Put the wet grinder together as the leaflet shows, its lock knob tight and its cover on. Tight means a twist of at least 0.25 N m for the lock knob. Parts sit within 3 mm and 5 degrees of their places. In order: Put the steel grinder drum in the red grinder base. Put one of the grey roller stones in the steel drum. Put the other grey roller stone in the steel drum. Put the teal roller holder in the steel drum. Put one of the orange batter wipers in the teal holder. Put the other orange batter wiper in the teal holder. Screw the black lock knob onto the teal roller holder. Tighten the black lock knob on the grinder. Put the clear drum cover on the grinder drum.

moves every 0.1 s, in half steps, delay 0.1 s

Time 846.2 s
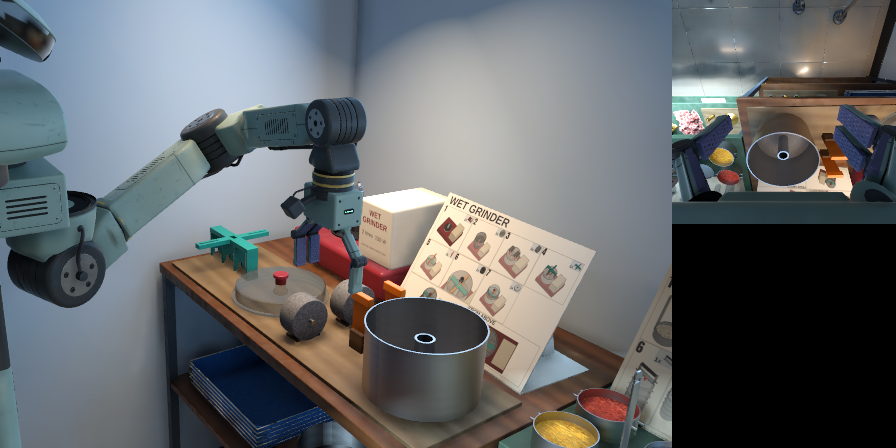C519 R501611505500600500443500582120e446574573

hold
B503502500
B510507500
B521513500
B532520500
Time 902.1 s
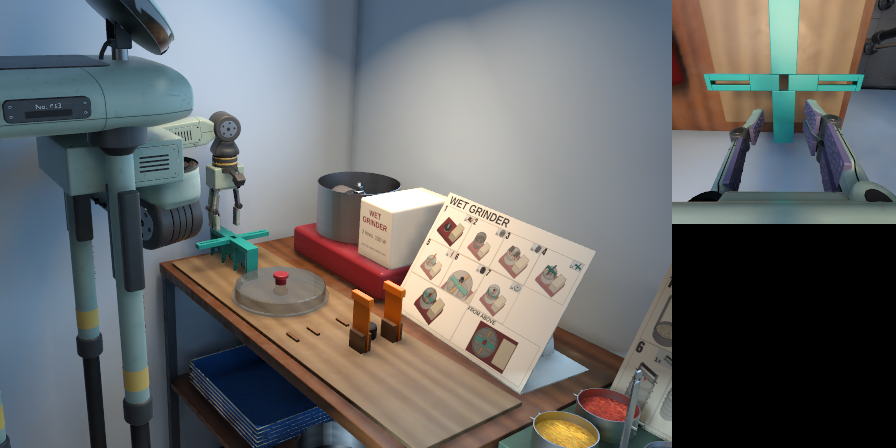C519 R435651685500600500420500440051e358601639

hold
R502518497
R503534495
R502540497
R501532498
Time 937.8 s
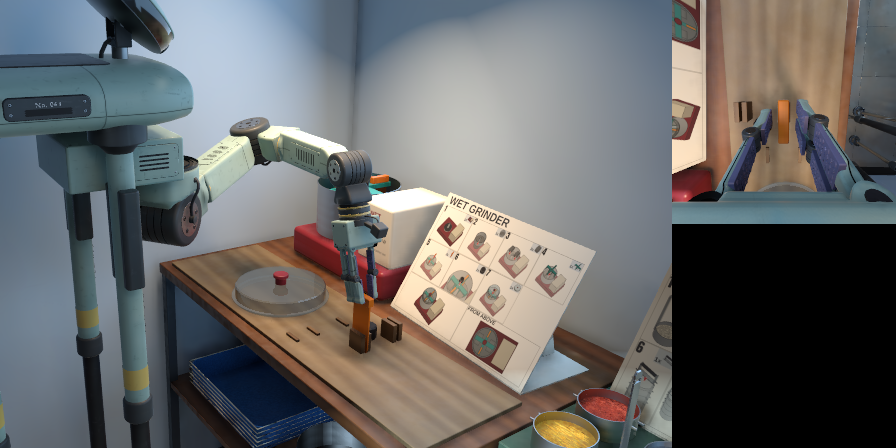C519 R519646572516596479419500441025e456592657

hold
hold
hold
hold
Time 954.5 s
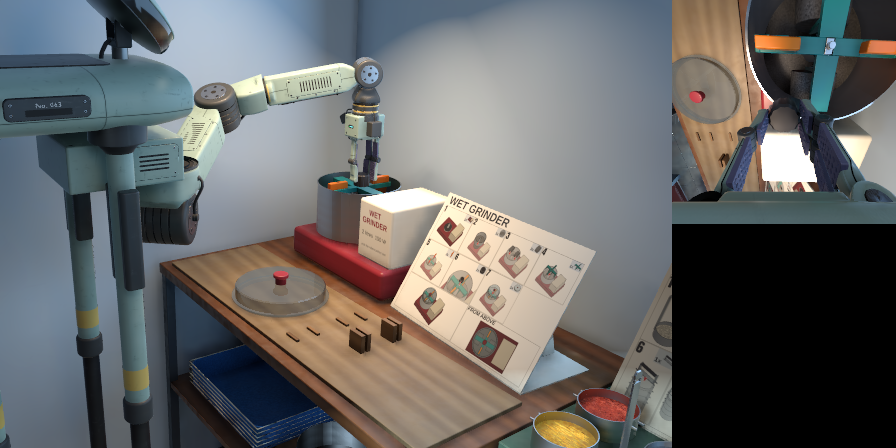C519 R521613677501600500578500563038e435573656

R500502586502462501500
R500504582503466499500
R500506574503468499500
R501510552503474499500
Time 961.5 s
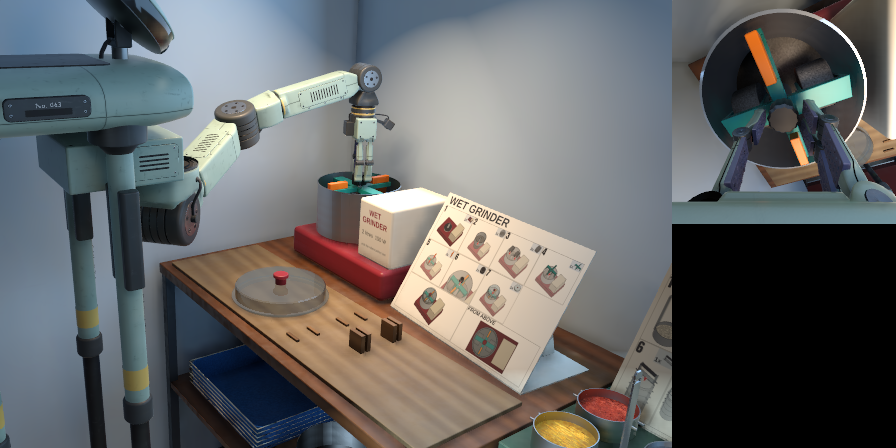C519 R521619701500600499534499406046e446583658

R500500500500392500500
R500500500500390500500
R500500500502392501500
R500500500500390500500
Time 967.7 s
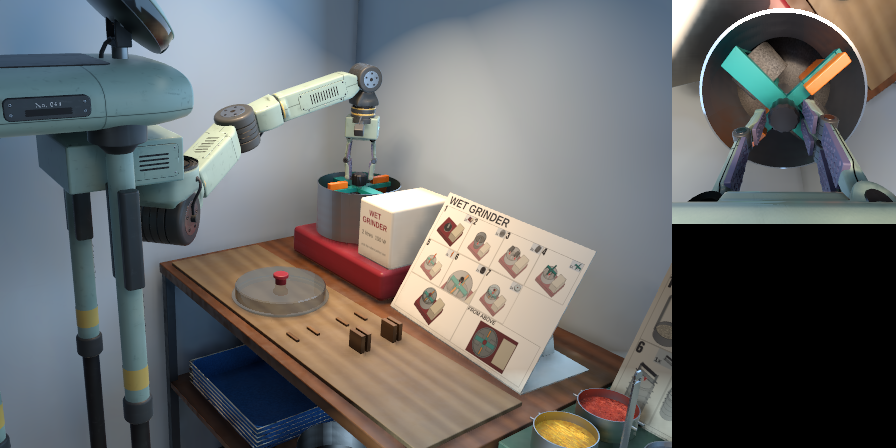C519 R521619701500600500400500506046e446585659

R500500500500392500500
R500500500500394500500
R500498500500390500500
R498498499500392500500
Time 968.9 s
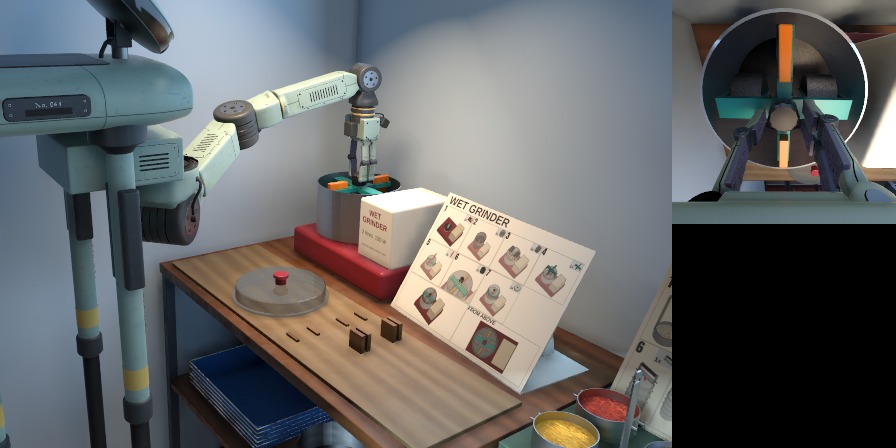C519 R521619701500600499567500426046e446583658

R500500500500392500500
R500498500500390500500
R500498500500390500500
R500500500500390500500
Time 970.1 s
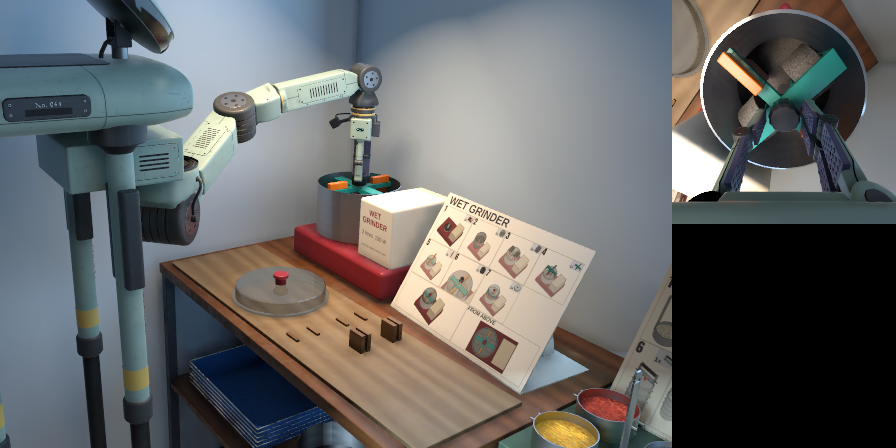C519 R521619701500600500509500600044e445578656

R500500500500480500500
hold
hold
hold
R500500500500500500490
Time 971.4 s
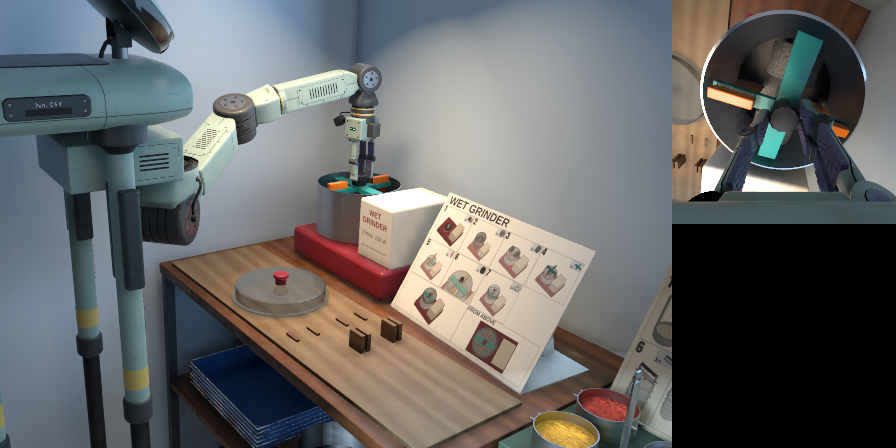C519 R521619701500600500567500574038e445579657

R502500501500608500500
R501500498500608500500
R501500498500610500500
R501500498500610500500
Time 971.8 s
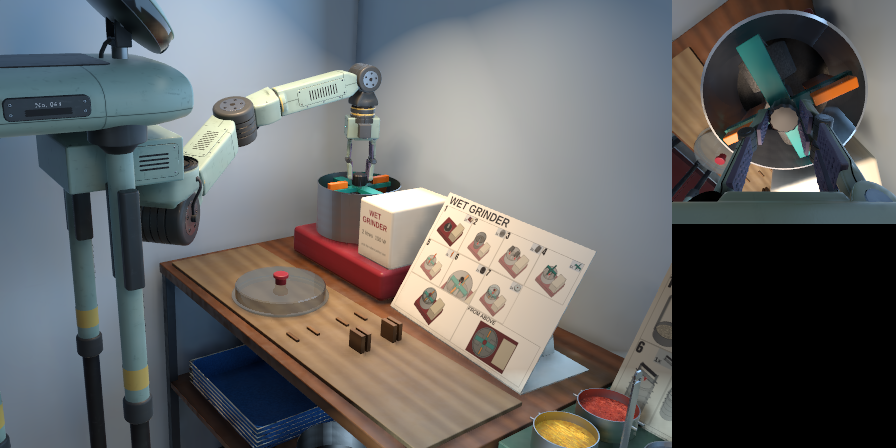C519 R521619701500600500600500495038e445581657

R501498498500610500500
R501498498500608500500
R501498498500608500500
R501498498500612500500
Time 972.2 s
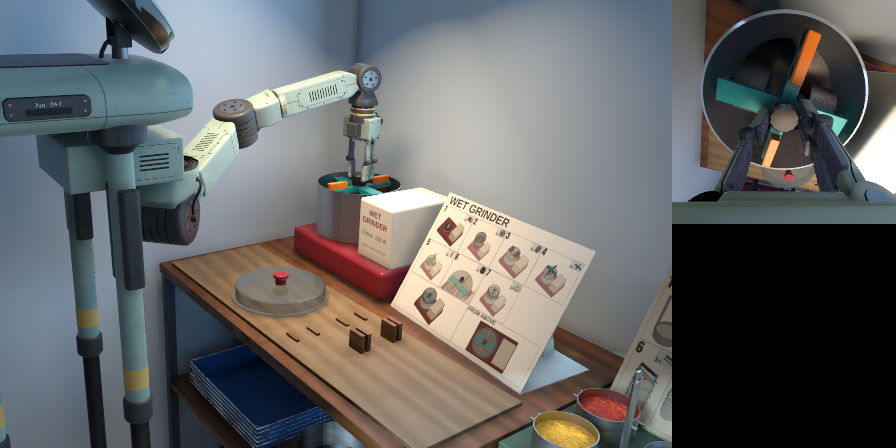C519 R521619701500600500567500426038e445582658

R501498498500612500500
R501498498500608500500
R501498498500608500500
R501498498500608500500
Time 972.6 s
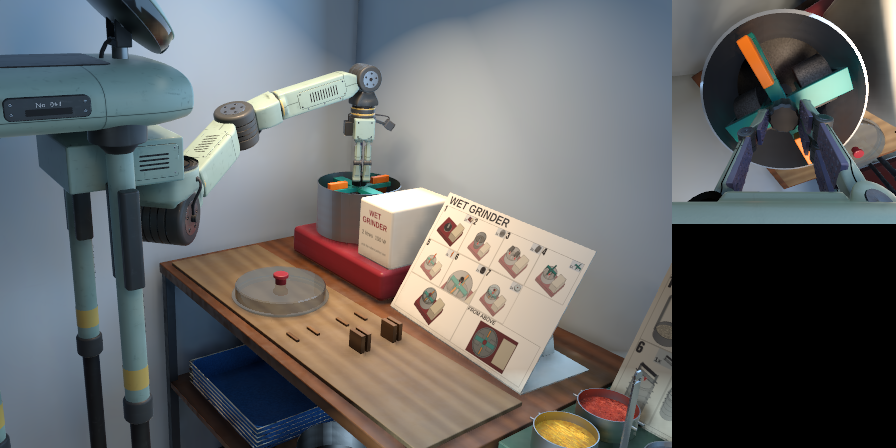C519 R521619701500600500494500400038e446584658

R501498498500610500500
R501498498500612500500
R499498497500608500500
R499498497500608500500
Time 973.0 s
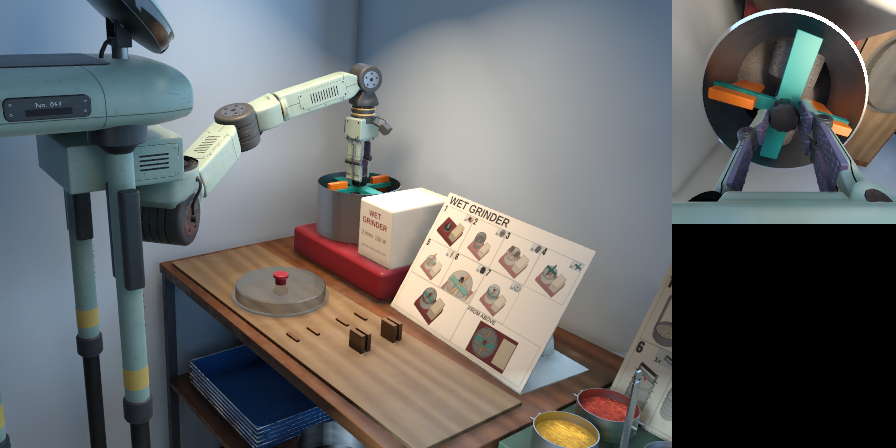C519 R521619701500600500432500427038e446584658

R499498497500608500500
R500498500500608500500
R500498500500608500500
R500498500500608500500
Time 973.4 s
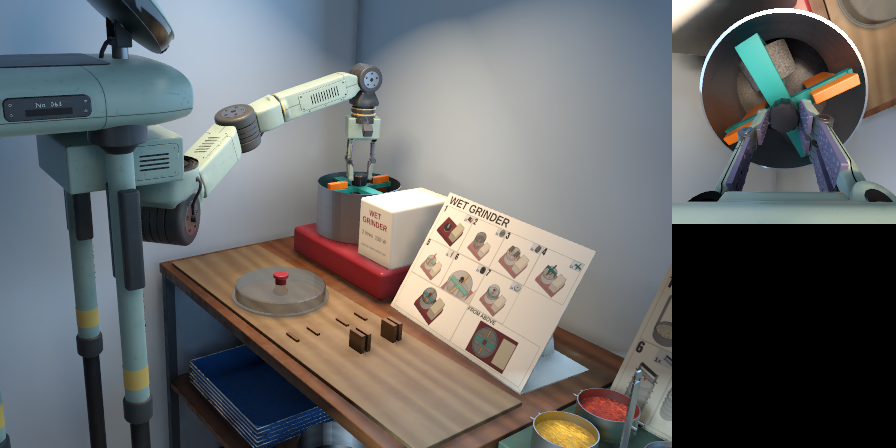C519 R521620701500600500400500506038e446585658

R500498500500608500500
R500498500500604500510
R500498500500578500508
R500498500500546500500
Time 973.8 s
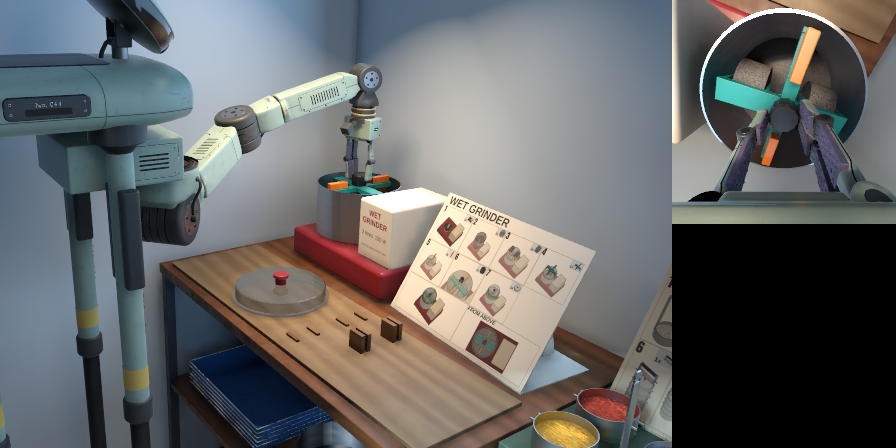C519 R521619701500600500425500566042e446586659

R500500500500520500500
hold
hold
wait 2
R500500500500456500500
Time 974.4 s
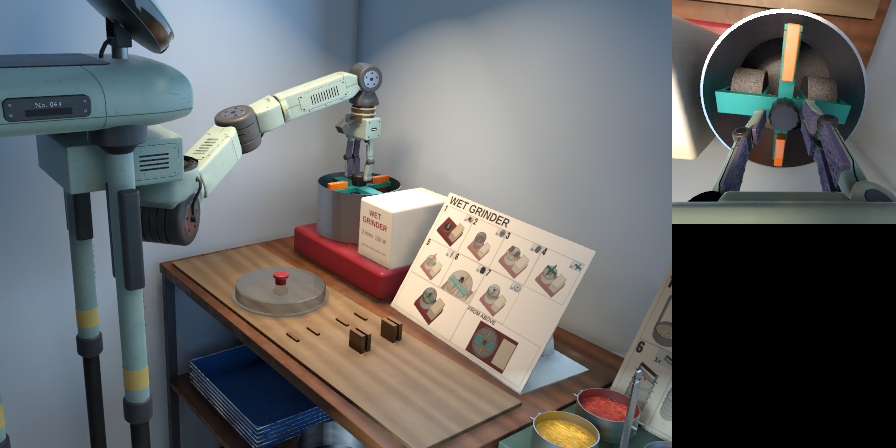C519 R521619701500600500434500575046e447586659

R500500500500412500500
R500500500500392500500
R500500500500390500500
R500500500500392500500
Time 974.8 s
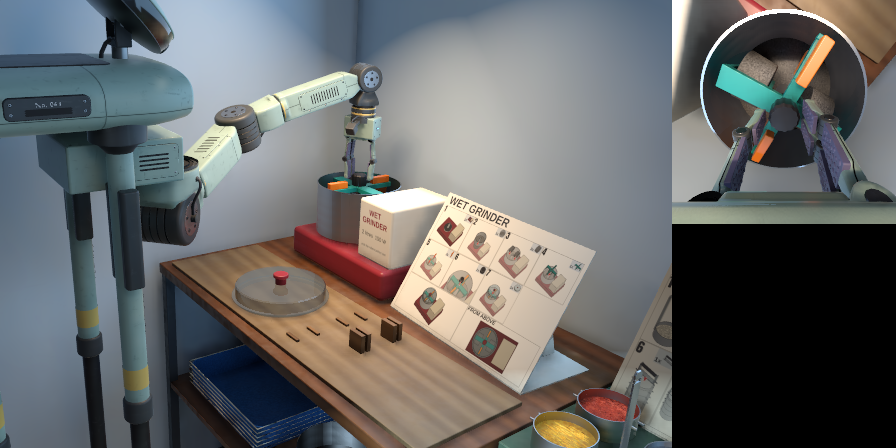C519 R521619701500600500406500535046e447585658

R498500499500390500500
R498500499500392500500
R499500502500392500500
R500500500500392500500
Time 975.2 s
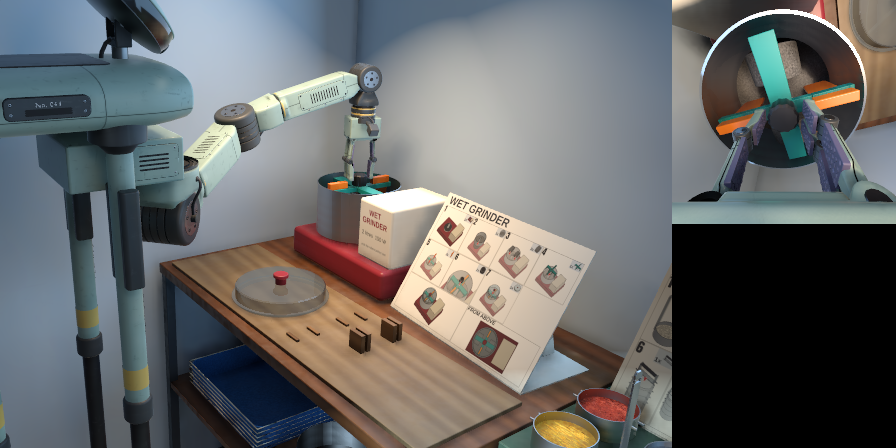C519 R521619701499600500409499458046e446584658

R500500500500390500500
R500500500500390500500e499502502
R500500500500390500500
R500500500500392500500
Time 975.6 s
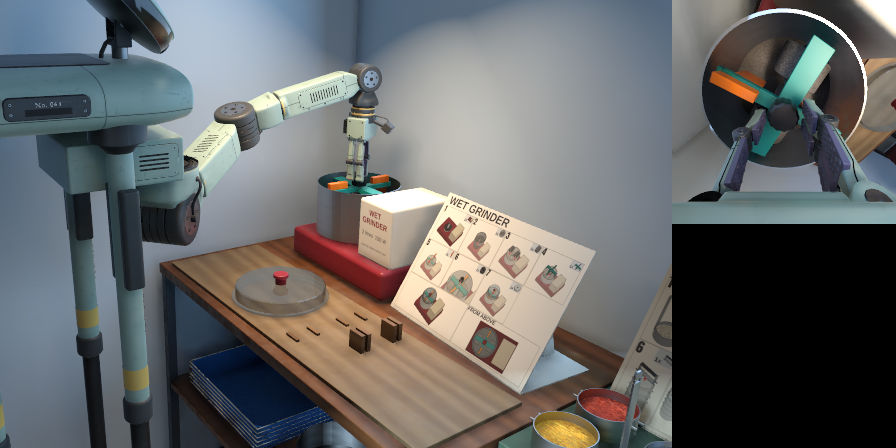C519 R521619701500600500466499406046e446584658

R498498499500392500500
R498500499500392500500
R500500500500392500500
R500500500500392500500
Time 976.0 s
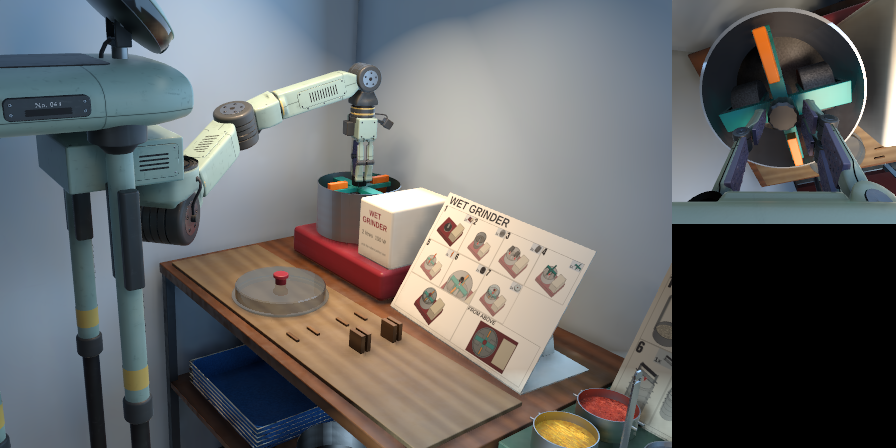C519 R521619701500600500543500410046e445583658

R500500500500392500500
R500500500500390500500
R500500500500392500500
R500500500500388500500
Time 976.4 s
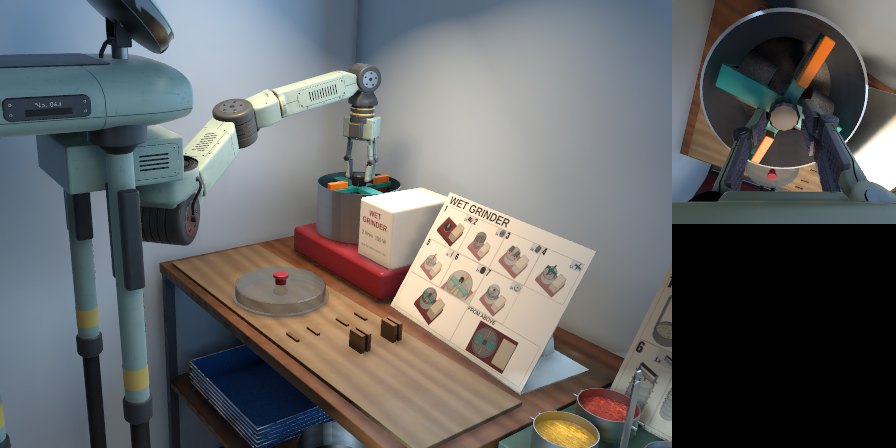C519 R521619701500600500594500465046e445582658

R500500500500388500500
R502500501500392500500
R500500500500392500500
R500500500500392500500
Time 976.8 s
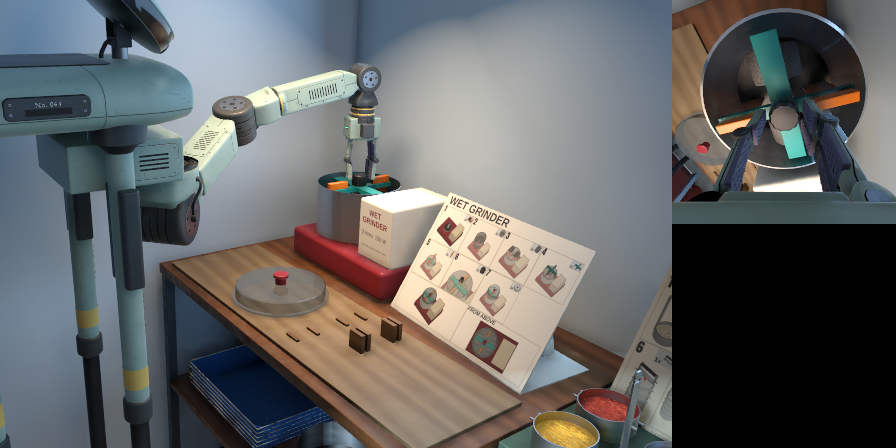C519 R521619701500600500586500552046e445580657

R500498500500390500500
R500500500500390500500
R500500500500394500485
R500500500500424500500
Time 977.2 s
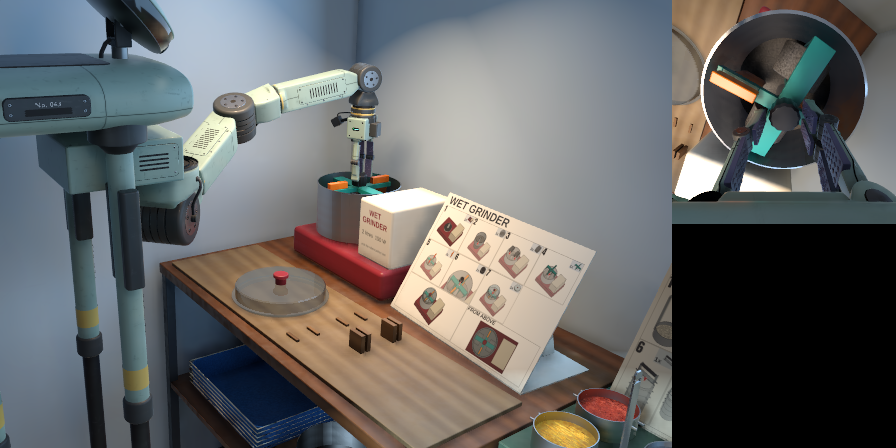C519 R521619701500600501525499597046e445578656

R500500500500452500500
R500500500500480500500
hold
hold
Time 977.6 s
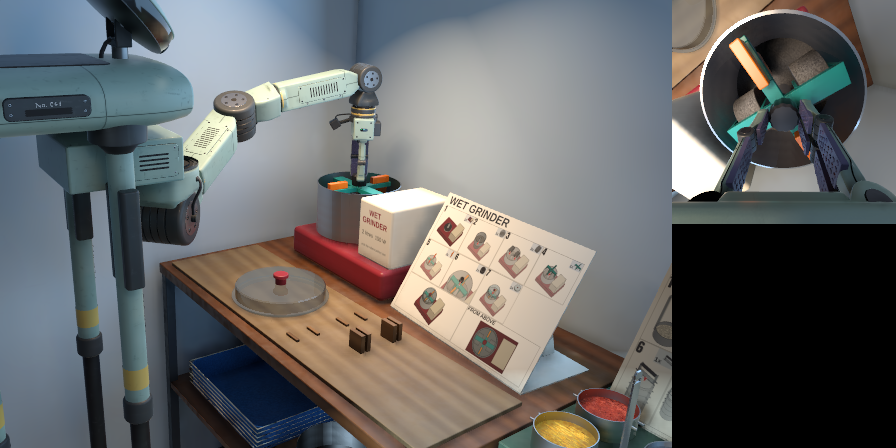C519 R521619701500600501494499600038e445577656

hold
R500500500500500500490
hold
hold
R500500500500544500500
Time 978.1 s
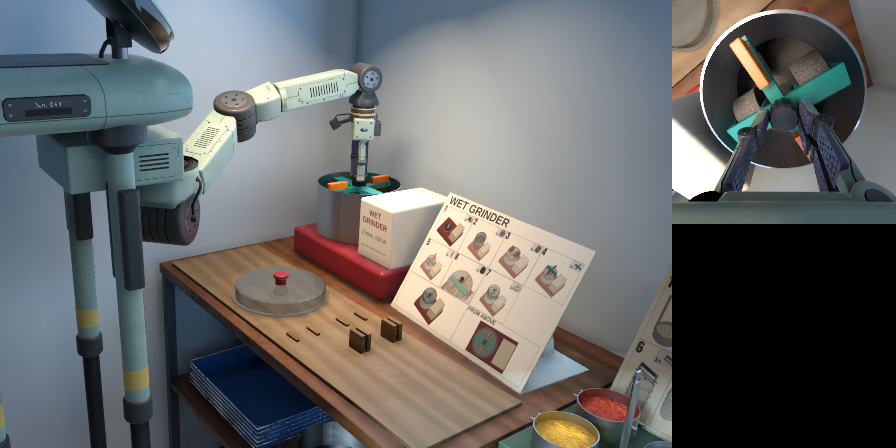C519 R521619701500600501494499600038e445577656

R501500498500588500500
R501500498500610500500
R501500498500610500500
R500500500498610499500
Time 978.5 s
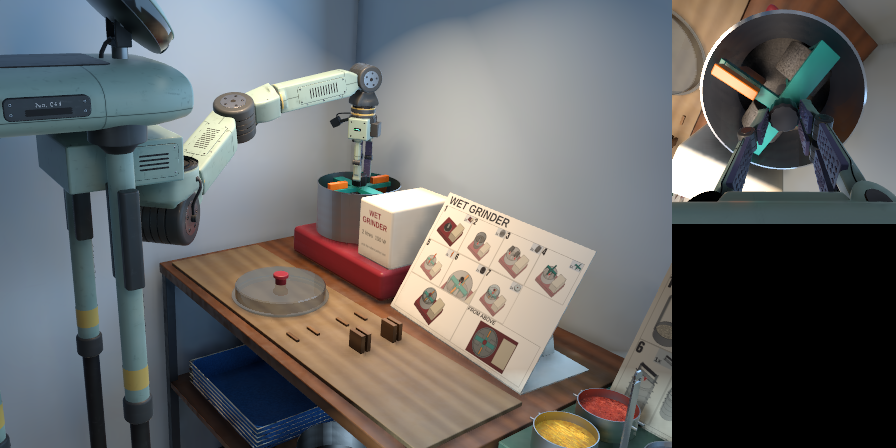C519 R521619701500600501551499586038e445579657

R501500498498608499500
R501500498500610500500
R501500498500612500500
R501500498500608500500
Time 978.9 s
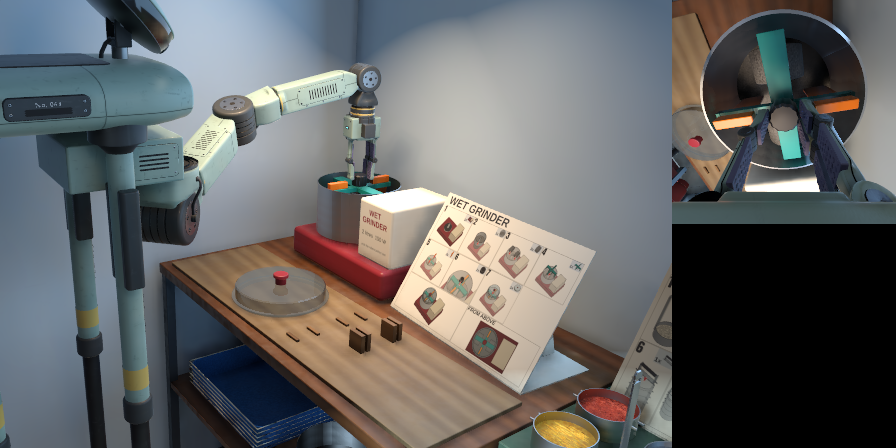C519 R521619701500600500594499533038e445580657

R501500498500610500500
R501500498500612500500
R501500498500610500500
R501498498500610500500
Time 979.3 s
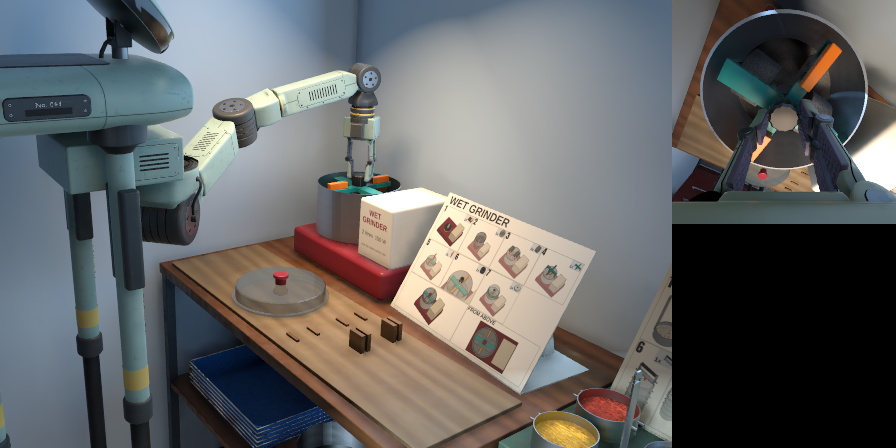C519 R521619701501600500590499457038e445582658

R501498498500610500500
R501498498500608500500
R501498498500610500500
R499498497500608500500
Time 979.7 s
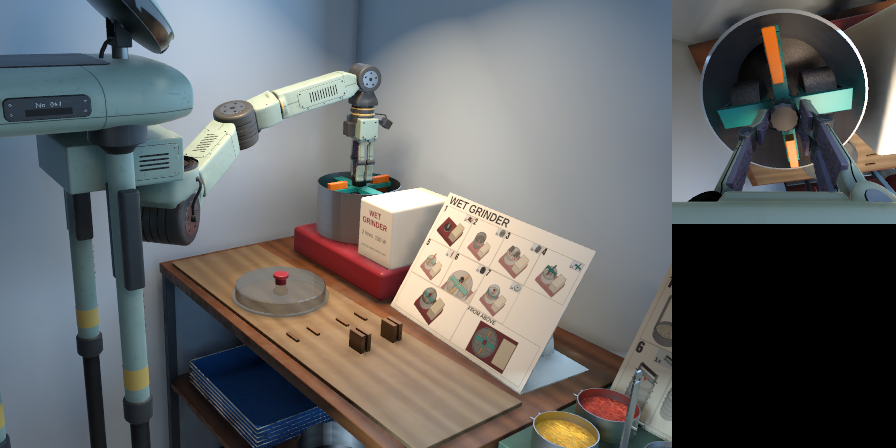C519 R521619701500600499524499403038e446583658

R499498497500608500500
R499498497500610500500
R499498497500610500500
R499498497500610500500
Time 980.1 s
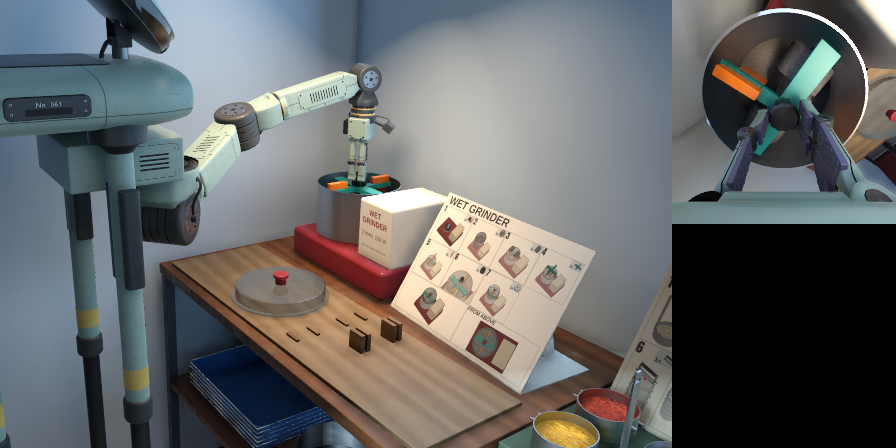C519 R521619701500600499457499410038e446584658

R499498497500610500500
R499498497500610500500
R499498497500612500500
R499498497500610500500
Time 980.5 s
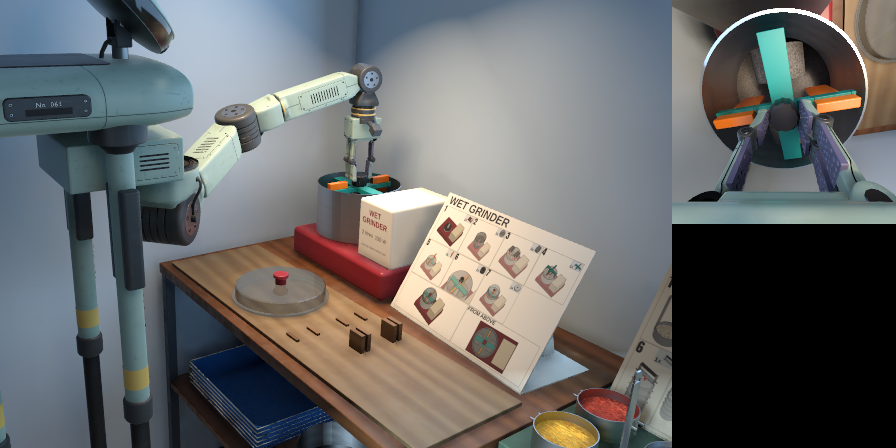C519 R521620701500600500406499467038e446585658

R499498497500610500500
R499498497500608500500
R499498497500604500510
R498498499500580500508
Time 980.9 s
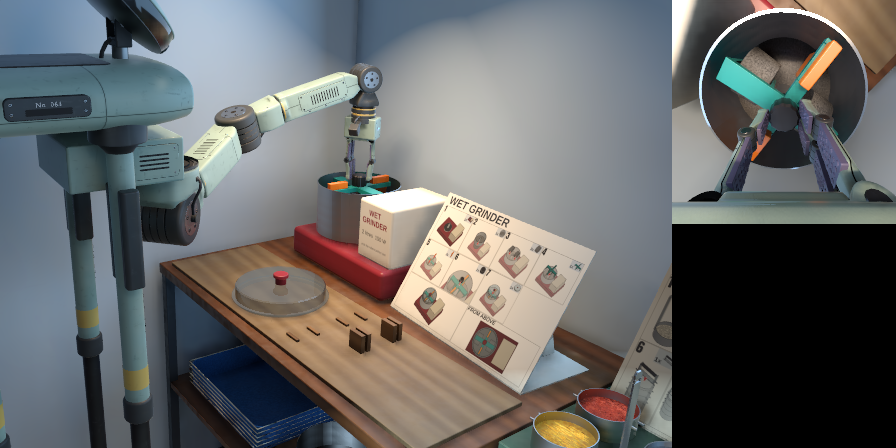C519 R521620701499600500415499553038e446586659

R500498500500546500500
R500500500500520500500
hold
hold
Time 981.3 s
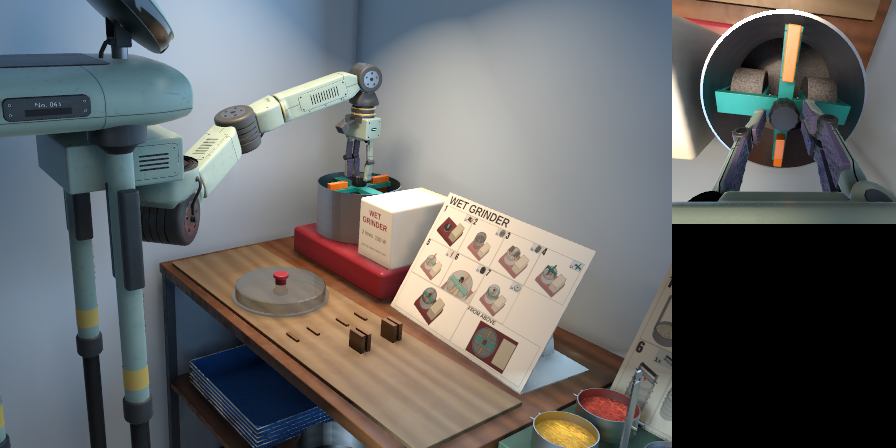C519 R521619701500600500434499575046e446586659

hold
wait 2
R500500500500456500500
R500500500500412500500
R502500501500392500500
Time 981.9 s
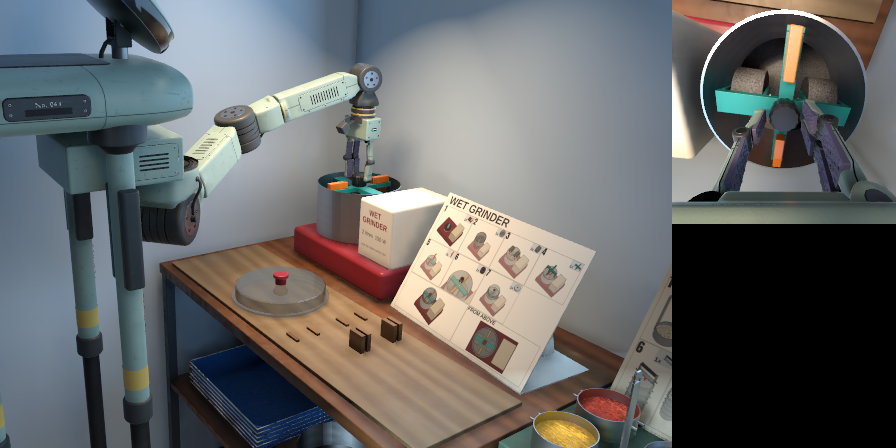C519 R521619701500600500427500568046e446586659

R502500501500392500500
R500500500500392500500
R500500500500392500500
R500498500500392500500
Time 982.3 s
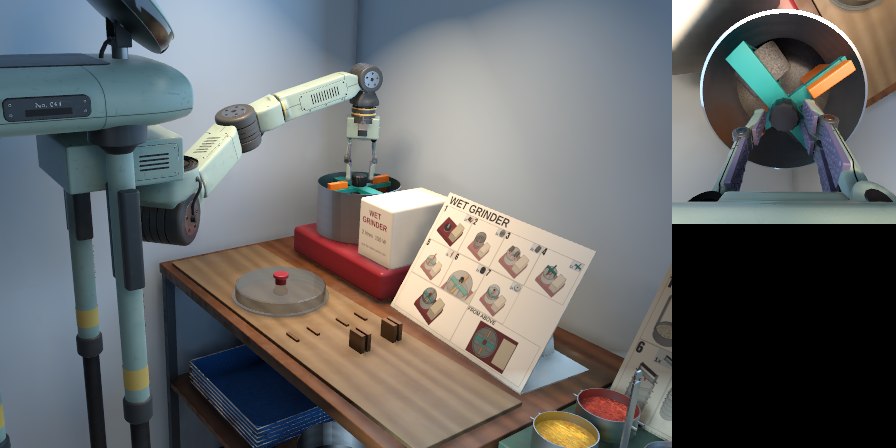C519 R521619701499600500400499496046e447585658

R502498501500392500500
R500500500500390500500
R500500500500392500500e499504502
R499500502500390500500
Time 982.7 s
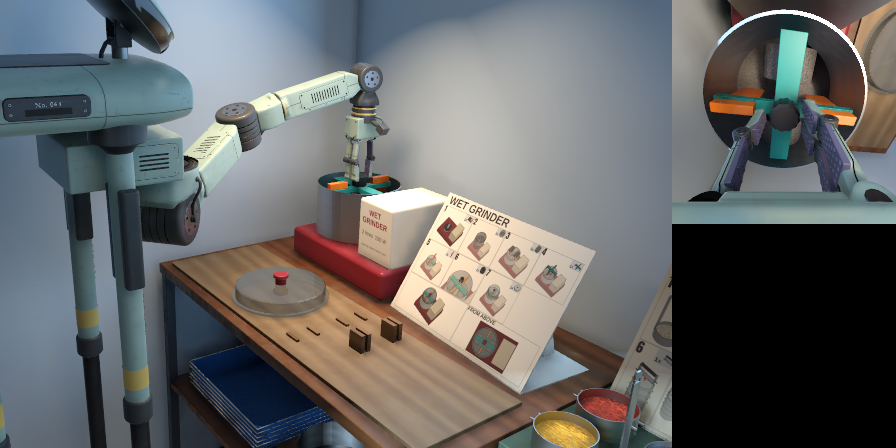C519 R521619701500600499440499420046e447584658

R499500502500392500500
R499500502502392501500
R500500500500392500500
R500500500500390500500
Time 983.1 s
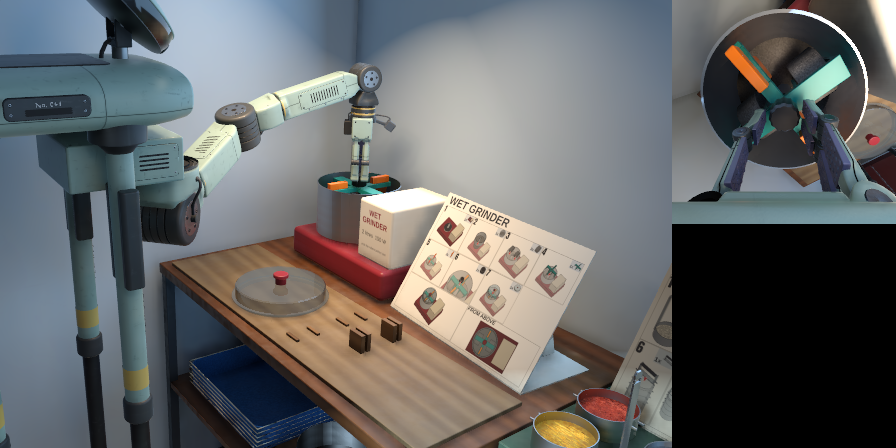C519 R521619701500600500513500401046e446584658

R498500499500388500500
R498500499500390500500
R500500500500390500500
R500500500500392500500
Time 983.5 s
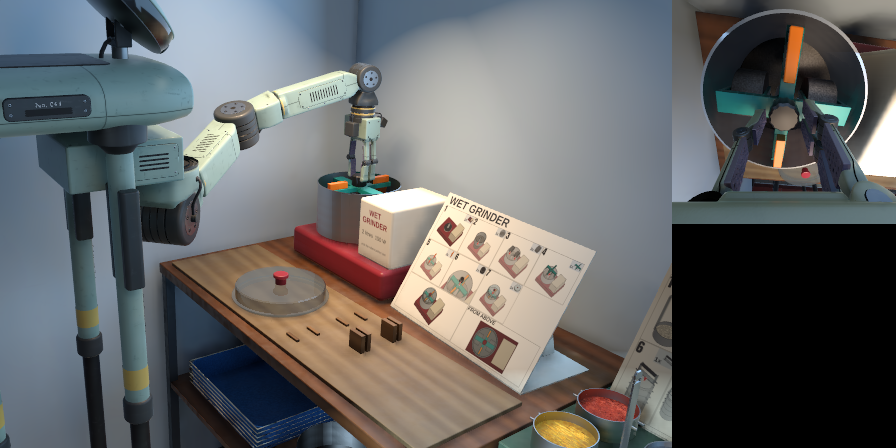C519 R521619701500600500574500433046e446583658

R500500500500390500500
R498500499500390500500
R498500499500392500500
R500500500500392500500
